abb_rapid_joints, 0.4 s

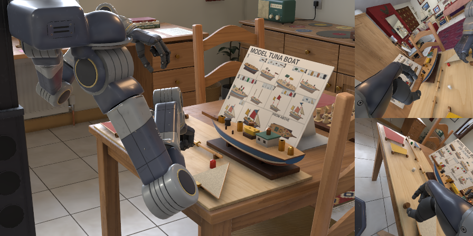R joints 67 38 -106 126 31 -72 13, 348 -58 63, 0 0 -100, 71 70 0, 16, tips 15 25 124, 15 68 125, 6 44 74, -10 40 66, -22 39 60. L joints 63 49 -41 110 83 -90 -25, 453 218 263, 22 -26 -94, -60 72 -34, 30, tips 15 -24 124, 24 -70 125, 7 -70 126, -10 -40 66, -21 -39 59. Torso joints 522. Base. Camera -359 -1230 651, 50 81 -32, 85 -52 -1
T_ROB_R: MoveAbsJ [67.3,38.1,-106.5,125.7,30.5,-72.0,12.6], vmax, fine, tool0;
T_ROB_R: g_MoveTo 15.7;
T_ROB_R: Set_thumb [15.0,25.1,124.4];
T_ROB_R: Set_index [15.0,67.9,124.9];
T_ROB_R: Set_middle [6.1,43.7,74.0];
T_ROB_R: Set_ring [-9.9,39.9,66.0];
T_ROB_R: Set_little [-21.7,38.7,59.9];
T_ROB_L: MoveAbsJ [62.5,49.2,-41.4,110.0,83.1,-90.0,-25.2], vmax, fine, tool0;
T_ROB_L: g_MoveTo 30.5;
T_ROB_L: Set_thumb [14.9,-24.3,124.1];
T_ROB_L: Set_index [23.9,-69.8,125.4];
T_ROB_L: Set_middle [6.5,-69.6,125.8];
T_ROB_L: Set_ring [-9.9,-39.9,66.1];
T_ROB_L: Set_little [-21.1,-39.4,59.3];
Set_torso [522.1];
Set_base [0.0,0.0,0.0];

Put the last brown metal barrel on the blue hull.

T_ROB_R: MoveAbsJ [69.3,38.1,-109.3,124.7,29.8,-69.7,12.1], vmax, fine, tool0;
T_ROB_R: g_MoveTo 15.9;
T_ROB_R: Set_thumb [15.2,25.8,124.4];
T_ROB_R: Set_index [15.0,68.9,124.9];
T_ROB_R: Set_middle [5.8,43.0,73.4];
T_ROB_R: Set_ring [-9.9,39.8,66.0];
T_ROB_R: Set_little [-21.5,38.6,60.0];
T_ROB_L: MoveAbsJ [62.6,49.2,-41.4,110.1,83.1,-90.0,-25.1], vmax, fine, tool0;
T_ROB_L: g_MoveTo 30.4;
T_ROB_L: Set_thumb [15.0,-25.0,124.1];
T_ROB_L: Set_index [23.8,-69.9,125.3];
T_ROB_L: Set_middle [6.5,-69.7,125.7];
T_ROB_L: Set_ring [-10.0,-39.8,66.2];
T_ROB_L: Set_little [-20.7,-39.5,58.9];
